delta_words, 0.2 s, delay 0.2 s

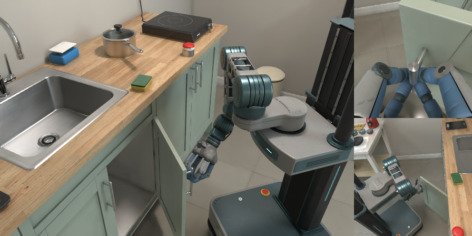R 68 972 920, -51 66 -55, -20 53 83, 9, tips 0 -13 156, 14 0 156, 0 16 156, -15 0 156. Camera 1600, 0 58 81, 100 0 0

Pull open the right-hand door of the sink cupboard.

R right 65 up 2 away 47 ccw 10 tipright 1 close 9t500526482i462500469m500460469r539500469
